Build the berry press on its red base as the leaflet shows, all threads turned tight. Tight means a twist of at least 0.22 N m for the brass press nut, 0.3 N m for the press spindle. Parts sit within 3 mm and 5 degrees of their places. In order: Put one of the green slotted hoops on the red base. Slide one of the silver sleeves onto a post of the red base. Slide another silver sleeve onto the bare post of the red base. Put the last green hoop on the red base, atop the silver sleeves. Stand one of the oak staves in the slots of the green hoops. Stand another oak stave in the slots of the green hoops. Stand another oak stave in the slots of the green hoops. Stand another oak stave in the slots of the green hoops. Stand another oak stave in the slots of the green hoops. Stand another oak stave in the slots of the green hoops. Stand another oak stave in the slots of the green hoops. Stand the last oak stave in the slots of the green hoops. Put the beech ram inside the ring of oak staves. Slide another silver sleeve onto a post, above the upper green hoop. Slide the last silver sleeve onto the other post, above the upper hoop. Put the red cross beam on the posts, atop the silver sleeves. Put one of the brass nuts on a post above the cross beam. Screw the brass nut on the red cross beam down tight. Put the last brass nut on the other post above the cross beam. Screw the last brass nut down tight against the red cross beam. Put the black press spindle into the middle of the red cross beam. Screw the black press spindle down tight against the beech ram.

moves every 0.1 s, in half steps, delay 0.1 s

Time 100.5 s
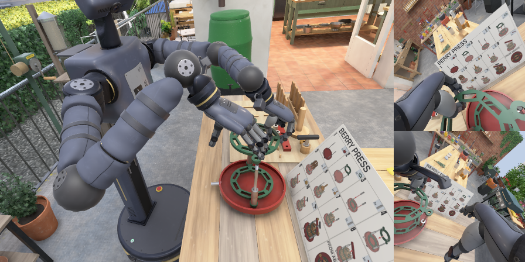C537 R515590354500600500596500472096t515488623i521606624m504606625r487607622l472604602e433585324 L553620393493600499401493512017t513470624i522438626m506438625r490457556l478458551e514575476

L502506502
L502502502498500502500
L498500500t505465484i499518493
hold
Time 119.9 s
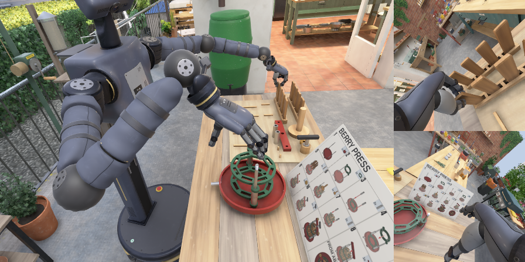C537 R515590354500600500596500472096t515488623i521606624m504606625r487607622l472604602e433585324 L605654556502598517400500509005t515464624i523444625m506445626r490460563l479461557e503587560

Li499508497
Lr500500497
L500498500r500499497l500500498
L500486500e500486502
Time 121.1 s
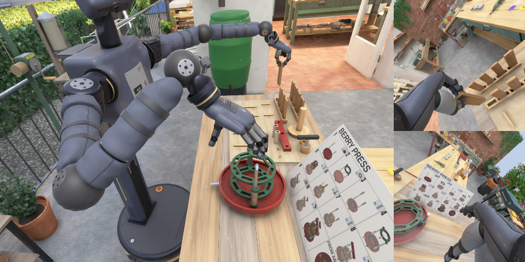C537 R515590354500600500596500472096t515488623i521606624m504606625r487607622l472604602e433584324 L603617551503598517401501511005t515464624i524444625m506445625r490458556l478459551e500573565

L448456400500518500500e484484517
L442474389500522502500e485490513
L443476385500524502500
L443478385500526502500
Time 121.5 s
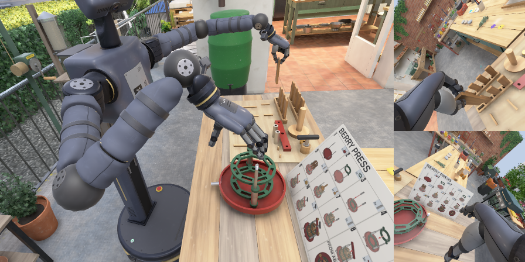C537 R515590354500600500596500472096t515488623i521606624m504606625r487607622l472604602e433585324 L591609528505598517403501526005t515464624i524444625m506445625r490458556l478459551e497570568

L443478385500528502500
L441476385498530502500
L441476385498532500500e513484484
L442476387500532500500
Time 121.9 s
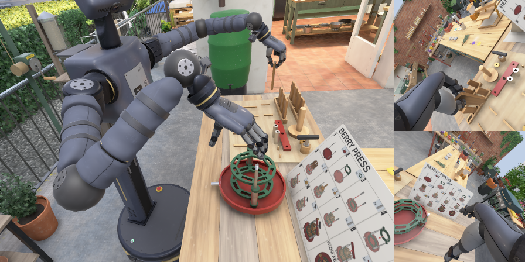C537 R515590354500600500596500472096t515488623i521606624m504606625r487607622l472604602e433585324 L578604504509598515411501546005t515464624i524444625m506445625r490458556l478459551e499568566

L442478387500532502500
L442478387500534502500
L442476387500534502500
L442476387500532500500e531482453
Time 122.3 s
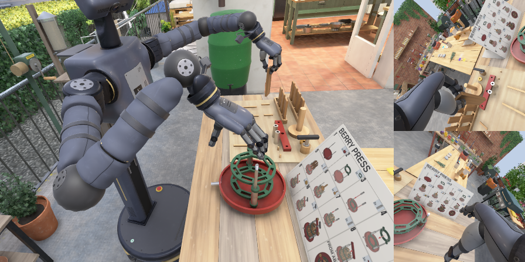C537 R515590354500600500596500472096t515488623i521606624m504606625r487607622l472604602e433585324 L566599479512598513425500567005t515464624i524444625m506445625r490458556l478459551e505566559

L440476387500532500500e533478445
L442476387498532500500t500484494m500510495r500499499l500499499e531480443
L442476387498532502500e533484433
L442476387500530502500e533484425
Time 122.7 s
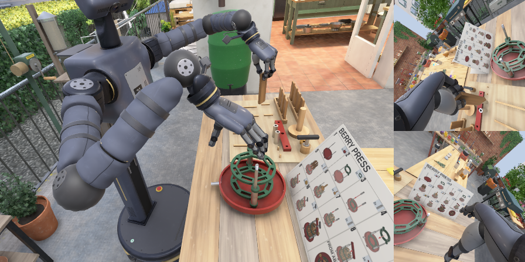C537 R515590354500600500596500472096t515488623i521606624m504606625r487607622l472604602e433585324 L553594454515598510444500583005t515465624i524444625m507445625r490457556l478458551e512561546

L442476387500528500500e530482420
L442476387500526500500e524478417
L442476387498526500500e519478412
L442480389498524500500e514478407
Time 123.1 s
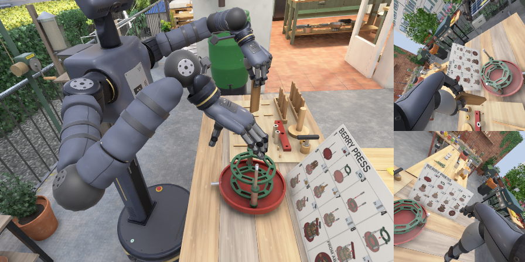C537 R515590354500600500596500472096t515488623i521606624m504606625r487607622l472604602e433585324 L541589430516598507461500592005t515465624i524444625m507445625r490457556l478458551e517557527

L445490394500520500500
L457532416500512500500
L472580446498506500500
L486606475
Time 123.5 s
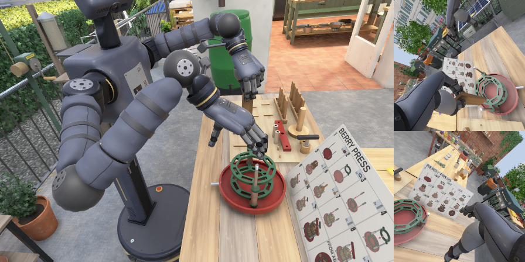C537 R514590354500600500596500472096t515488623i521606624m504606625r487607622l472604602e433585324 L531595411517598505471500596005t515465624i524444625m507445625r490457556l478458551e519559512

L499606496e508550500
L500590502e505540505
L500570502
L498546500
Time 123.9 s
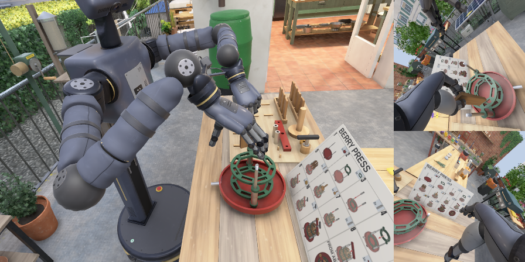C537 R515590354500600500596500472096t515488623i521606624m504606625r487607622l472604602e433585324 L531615410517598505471500596005t515465624i524444625m507445625r490457556l478458551e521568512

L500528502
L500512502t501484495m498511495
hold
hold
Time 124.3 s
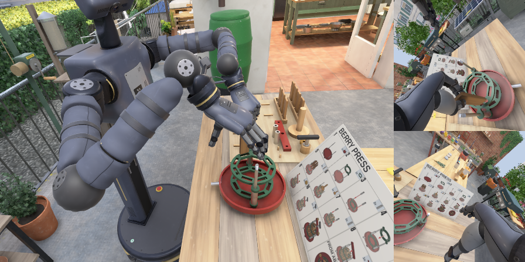C537 R515590354500600500596500472096t515488623i521606624m504606625r487607622l472604602e433585324 L531619410517598505471501596005t515465624i524444625m506446625r490457556l478458551e521570512

L500498500
hold
hold
hold
L500500500502506500500
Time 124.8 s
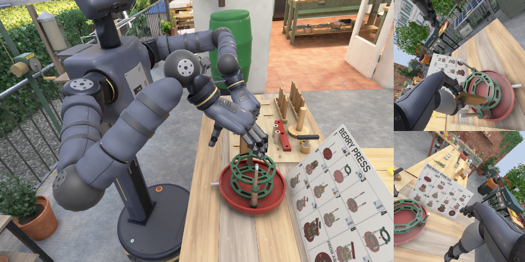C537 R515590354500600500596500472096t515488623i521606624m504606625r487607622l472604602e433585324 L531619410517598505471500596005t515465625i524444625m506446626r490457556l478458551e521570512

L502502500502510500500
L502504498502510500500
L502504500502508500500
hold
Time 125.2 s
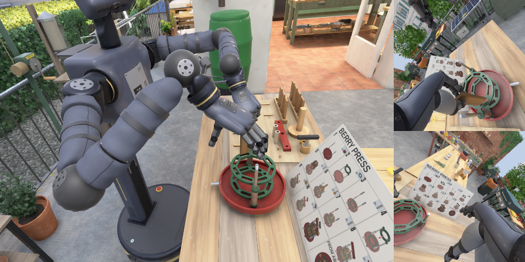C537 R515590354500600500596500472096t515488623i521606624m504606625r487607622l472604602e433585324 L531620410517598505478499598005t515465625i524444625m506446626r490457556l478458551e521571512

hold
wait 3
L498498500498502498500
L498498502
L498500502
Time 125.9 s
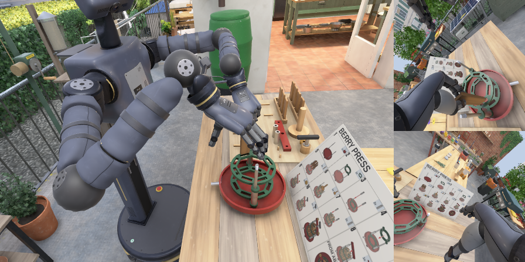C537 R515590354500600500596500472096t515488623i521606624m504606625r487607622l472604602e433585324 L531620410518598504479500598005t515465625i524444625m506446626r490457556l478458551e521571512

L500502502
L500506500
L500510500
L498514500
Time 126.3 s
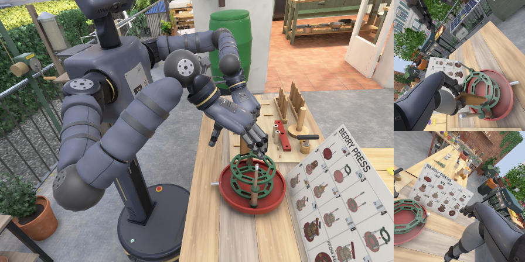C537 R515590354500600500596500472096t515488623i521606624m504606625r487607622l472604602e433585324 L531621410518598504479500598005t515465625i524444625m506446626r490457556l478458551e521572512

L498516500
hold
hold
L500500502
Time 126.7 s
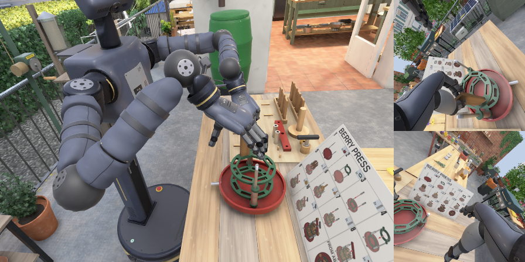C537 R515590354500600500596500472096t515488623i521606624m504606625r487607622l472604602e433585324 L531623410518598504479500598005t515465625i524444625m506446626r490457556l478458551e521573512

hold
L500500500
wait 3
L500510502
L500524502
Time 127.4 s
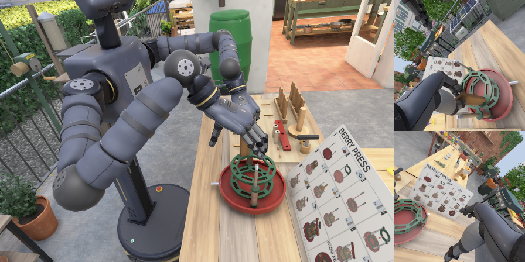C537 R515590354500600500596500472096t515488623i521606624m504606625r487607622l472604602e433585324 L531624410518598504479500598005t515465625i524444625m506446626r490457556l478458551e521573512

L500542500
L500552500
L500556500e499526494
L500550500e499520494
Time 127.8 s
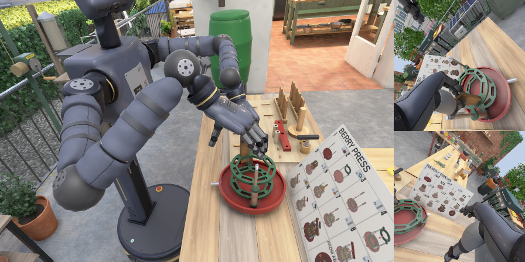C537 R515590354500600500596500472096t515488623i521606624m504606625r487607622l472604602e433584324 L531634410518598504479499598005t515465625i524444625m506446626r490457556l478458551e521579512

L500536500
L500524502
L500512502i499506498m499511494
L500508500
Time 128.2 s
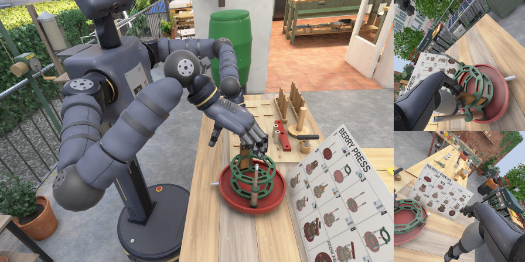C537 R515590354500600500596500472096t515488623i521606624m504606625r487607622l472604602e433585324 L531640410518598504479500598005t515465625i524444625m506446626r490457556l478458551e521582512

L500508500
L500512500
L500516500
L498516500
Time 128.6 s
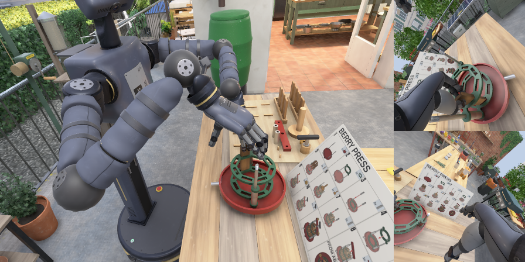C537 R515590354500600500596500472096t515488623i521606624m504606625r487607622l472604602e433585324 L531642410518598504479500598005t515465625i524444625m505446625r490457556l478458551e521583511

L500516502
L502514502502500500500
hold
hold
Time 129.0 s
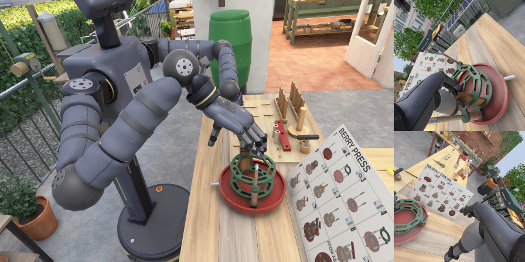C537 R514590354500600500596500472096t515488623i521606624m504606625r487607622l472604602e433585324 L530643410519598504480500598005t515465625i524445625m505447624r490457556l478458551e521583511

hold
L501502504
L502490502
L504474501
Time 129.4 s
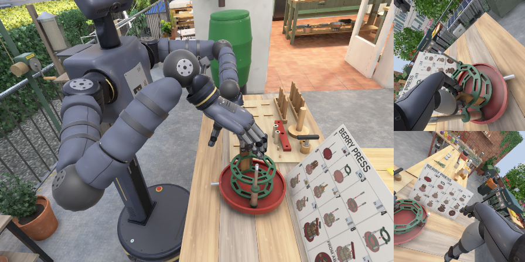C537 R514590354500600500596500472096t515488623i521606624m504606625r487607622l472604602e433585324 L531642410518598505479499598005t515466625i524444625m505447625r490457556l478458551e521583511

L502460500t500483494i498507497m501509495
L498450502
L498444502
L500440500e502462500
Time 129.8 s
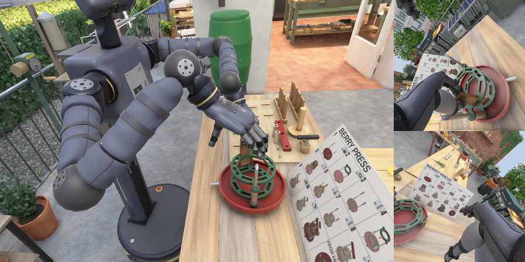C537 R515590354500600500596500472096t515488623i521606624m504606625r487607622l472604602e433585324 L531632411518598504479499598005t515466625i523445625m507447625r490457556l478458551e521578512

L500440500i499506498m499508496e500460500
L500444500
L500452500
L500464500
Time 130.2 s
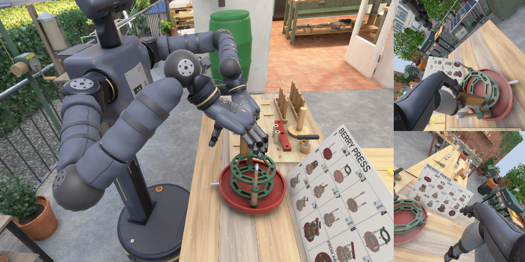C537 R515590354500600500596500472096t515488623i521606624m504606625r487607622l472604602e433584324 L531620410518598505479499598005t515466625i523445625m507446625r490457556l478458551e521571512

L500478500
L500488500
hold
hold
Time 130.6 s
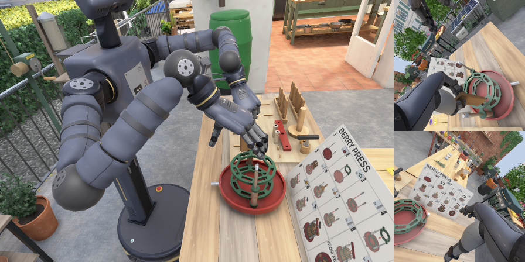C537 R515590354500600500596500472096t515488623i521606624m504606625r487607622l472604602e433584324 L531617410518598505479499598005t515466625i523445625m507446625r490457556l478458551e521569512

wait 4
L500502500
hold
L500500500
hold
hold
L500506500
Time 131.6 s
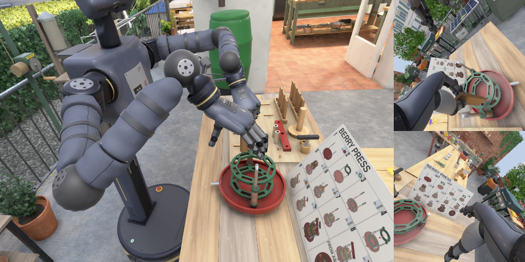C537 R515590354500600500596500472096t515488623i521606624m504606625r487607622l472604602e433584324 L531617410518598505479499598005t515466625i523445625m507446625r490457556l478458551e521570512

L500514500
L500516502498500500500
L500512500
L500508500
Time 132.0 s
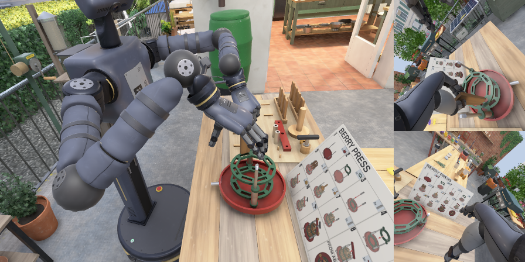C537 R515590354500600500596500472096t515488623i521606624m504606625r487607622l472604602e433584324 L531620410519598504479500598005t515466625i523445625m507446625r490457556l478458551e521571513

L500506500
L500506500
L500508500
L500514502
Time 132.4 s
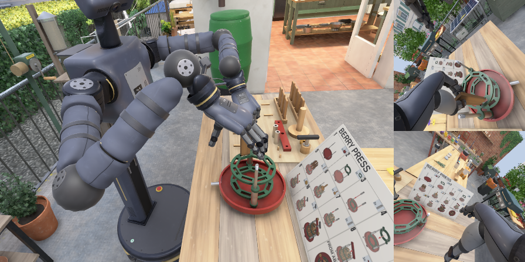C537 R515590354500600500596500472096t515488623i521606624m504606625r487607622l472604602e433584324 L531622410518598504479500598005t515466625i523445625m507446625r490457556l478458551e521572512

L500516502
L500510500
hold
L498500500
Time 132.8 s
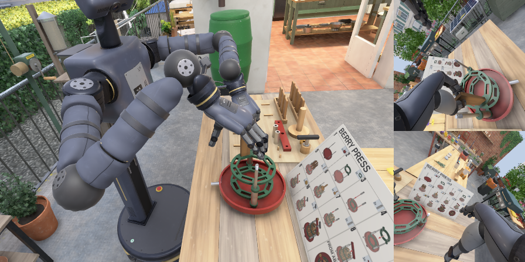C537 R515590354500600500596500472096t515488623i521606624m504606625r487607622l472604602e433584324 L531624410518598504479500598005t515466625i523445625m507446625r490457556l478458551e521574512

hold
hold
hold
L500510500
L500524500
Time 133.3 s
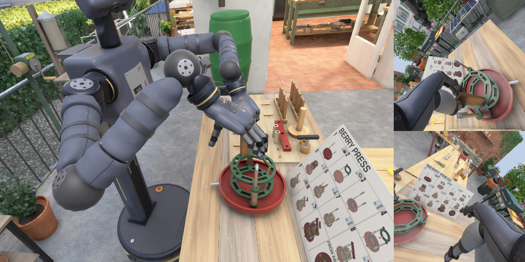C537 R515590354500600500596500472096t515488623i521606624m504606625r487607622l472604602e433584324 L531624410519598504479500598005t515466625i523445625m507446625r490457556l478458551e521574512

L500540500e500516500
L500552502e500520502
L500554502
L500550500
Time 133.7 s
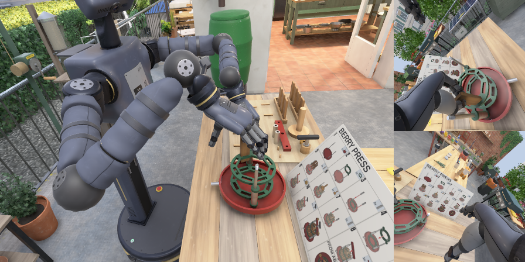C537 R515590354500600500596500472096t515488623i521606624m504606625r487607622l472604602e433585324 L531634410518598504480500598005t515466625i523445625m507446625r490457556l478458551e521579512

L500536500
L500524500
L500512500
L500508500
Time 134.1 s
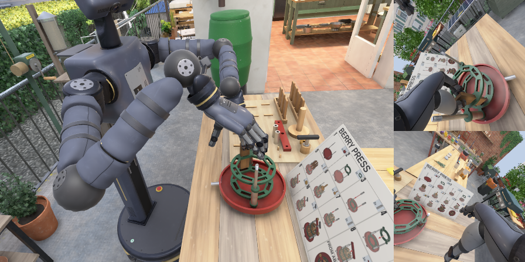C537 R515590354500600500596500472096t515488623i521606624m504606625r487607622l472604602e433585324 L531641410518598504479500598005t515466625i523445625m507446625r490457556l478458551e521583512

L500508500
L500512502t500482494i499505498
L500516502
L500518500
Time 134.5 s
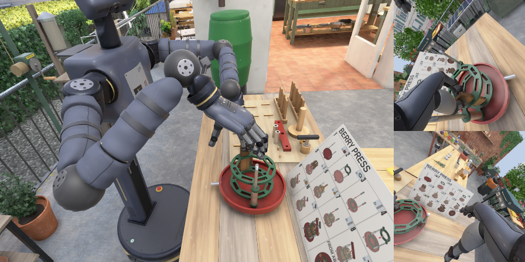C537 R515590354500600500596500472096t515488623i521606624m504606625r487607622l472604602e433585324 L531643411518598504479500598005t515466625i523445625m507446625r490457556l478458551e520584512

hold
hold
L500500500
hold
hold
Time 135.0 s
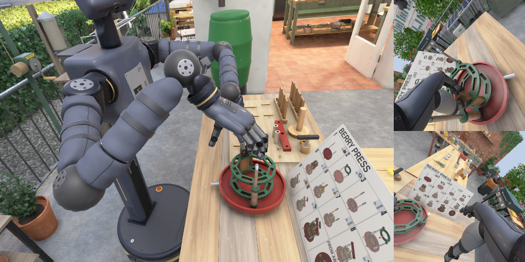C537 R515590354500600500596500472096t515488623i521606624m504606625r487607622l472604602e433585324 L531645410518598504479500598005t515465625i523444625m507446625r490457556l478458551e520585512

L500506502
L498512502
L500512500
L500510500t500487496i499504499m499507497
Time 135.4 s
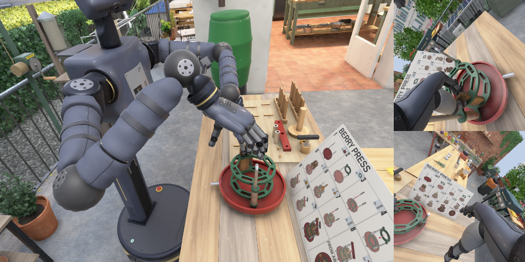C537 R515590354500600500596500472096t515488623i521606624m504606625r487607622l472604602e433585324 L531647410518598504479500598005t515465625i523444625m507446625r490457556l478458551e520586512

Lt500495499i500501500m499502499
Lt500501500i500499500m500499500
Lt500502500i500498500m500498500
Lt500503500i500497500m501497500
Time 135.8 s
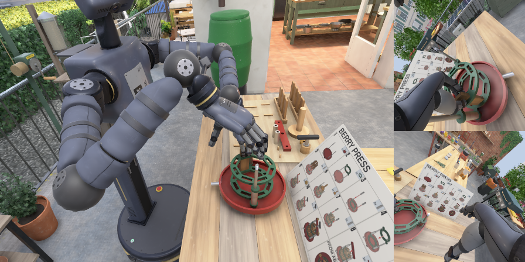C537 R515590354500600500596500472096t515488623i521606624m504606625r487607622l472604602e433585324 L531648410519598504479500598009t515467625i524443625m507444625r490457556l478458551e520587512

L500502500t500504500i500495500m500496500
Lt500506500i500493500m500491500r500501504l501502504
Lt500503499i500494500m499492500r500501503l500501503
Lr500502507l501502506
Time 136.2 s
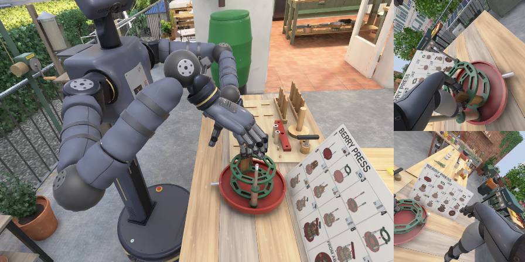C537 R515590354500600500596500472096t515488623i521606624m504606625r487607622l472604602e433585324 L531648410518598504479500598021t515472625i524436625m507437625r490458558l478459553e520587512

Lr500501504
L500498500l500501502
L500486500r500500502l500500502
L500470500r500500502
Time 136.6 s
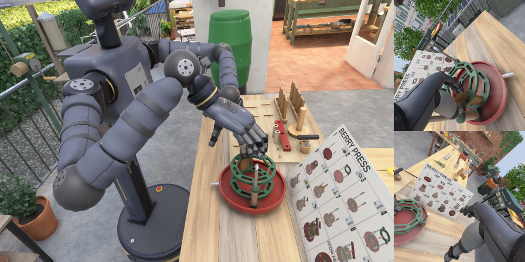C537 R515590354500600500596500472096t515488623i521606624m504606625r487607622l472604602e433585324 L531647410518598504479500598022t515472624i524435625m507435625r490459563l478461557e520586512

L500444500r500500502e504462501
L500418502r500500502l501500502
L500392502
L503384507500498500500
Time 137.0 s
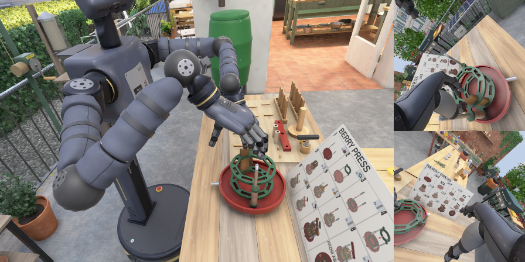C537 R515590354500600500596500472096t515488623i521606624m504606625r487607622l472604602e433585324 L531631411519598504479500598022t515472624i524435625m507435625r490459565l479461559e521577513

L518402532498494502500r500500501
L539434562497488504500t500501500i500499500m500499500e493464558
L556476588497480506500
L564510602495474505500i500499500
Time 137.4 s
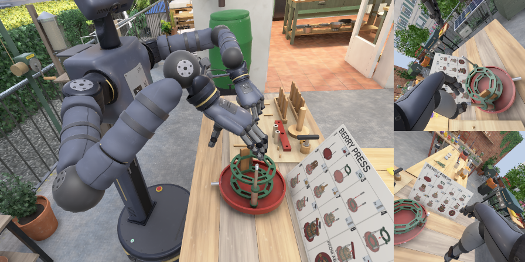C537 R514590354500600500596500472096t515488623i521606624m504606625r487607622l472604602e433585324 L538616422517599503471502596023t515473624i524434625m507434625r490459566l479461560e520569524

L567526607493470507500
L567526605493468507500e475520585
Re498498500 L566526602493464507500e471514578
L565526604493462507500e470512572
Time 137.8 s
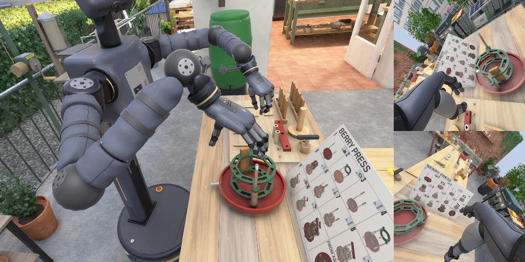C537 R515590354500600500596500472096t515488623i521606624m504606625r487607622l472604602e433584324 L553621445511599501448505585024t515473624i524434625m507434625r490459566l479461560e514574543

L565528606492460509500e467518565
L567522605490460508500e469512555
L567526605490460508500
L565524604490458508500
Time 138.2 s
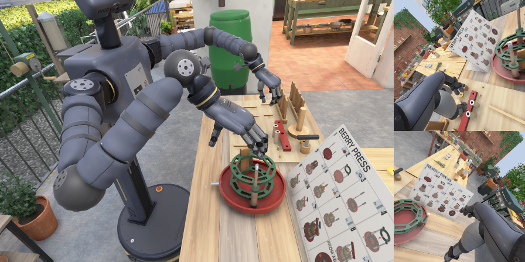C537 R515590354500600500596500472096t515488623i521606624m504606625r487607622l472604602e433585324 L567627468505600496425506566024t515473624i524434625m507434625r490459566l479461560e507577556

L563524606492458509500
L565524604492460509500
L565526604491462506500e481504523
L565526606493464507500
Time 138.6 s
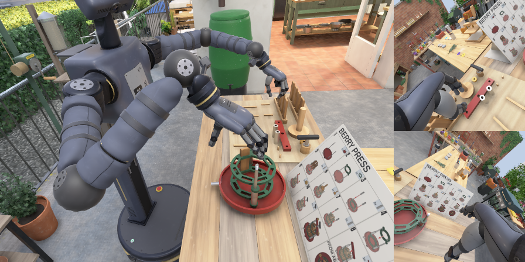C537 R515590354500600500596500472096t515488623i521606624m504606625r487607622l472604602e433585324 L581632490500599490408504540024t515473624i524434625m507434625r490459566l479461560e502579562

L565526606493466507500
L564524602493470505500
L561522595495474505500
L553522586497478504500
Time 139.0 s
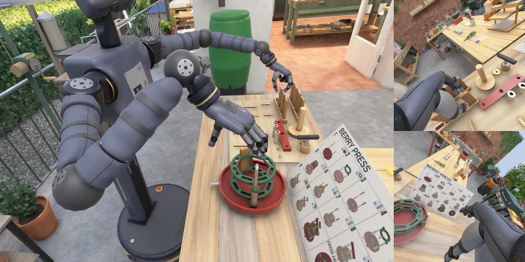C537 R515590354500600500596500472096t515488623i521606624m504606625r487607622l472604602e433584324 L595638512498599484402501518024t515473624i524434625m507434625r490459566l479461560e502582563

L542522567498484502500
L529524548498490502500e506506489
L515522525
L506518509
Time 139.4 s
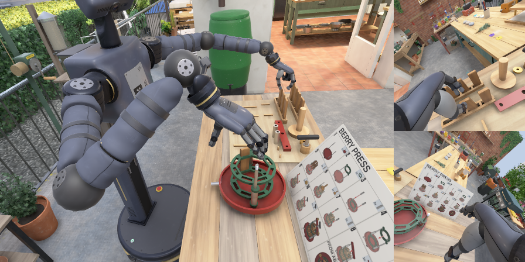C537 R515590354500600500596500472096t515488623i521606624m504606625r487607622l472604602e433585324 L602643523498598482400500510024t515473624i524434625m507434625r490459566l479461560e504584560

L502512502
hold
hold
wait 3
L498510500
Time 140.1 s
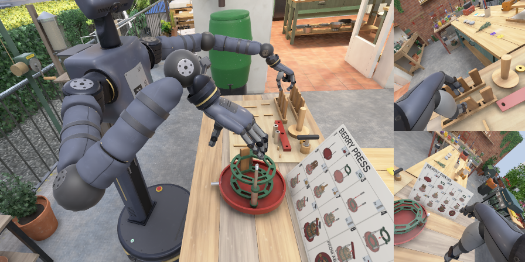C537 R515590354500600500596500472096t515488623i521606624m504606625r487607622l472604602e433585324 L602644523498598483400500510024t515473624i524434625m507434625r490459566l479461560e504584560

L498524500
L498536500
L498542498
L500536498500500498500
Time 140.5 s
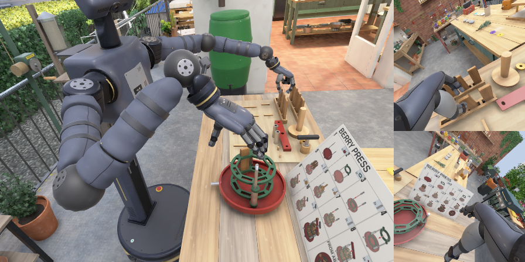C537 R515590354500600500596500472096t515488623i521606624m504606625r487607622l472604602e433585324 L602650523498598483400500510024t515473624i524434625m507434625r490459566l479461560e504587559

L500524500
L500510502
hold
hold
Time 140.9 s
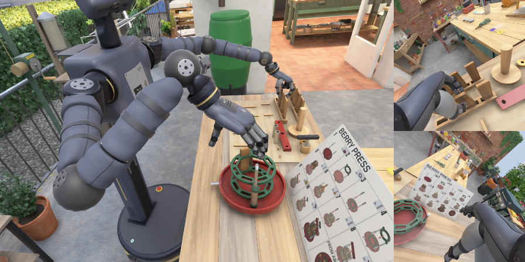C537 R515590354500600500596500472096t515488623i521606624m504606625r487607622l472604602e433585324 L602654523499599483400500510024t515473624i524434625m507434625r490459566l479461560e504589558

Lt500497500i500504500m500504500
Lt500496500i500505500m500505500
Li500505500
Lt500497500i500505500m500505500
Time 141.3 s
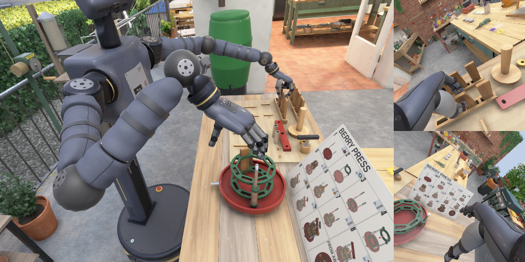C537 R515590354500600500596500472096t515488623i521606624m504606625r487607622l472604602e433585324 L602654523499599483400500510016t515470624i524438625m507438625r490459566l479461560e504589558

Lt500497500i500505500m500505500
Lt500497500i500505500m500505500
Lt500497500i500506500m500505500
Lt500497500i500506500m500505500
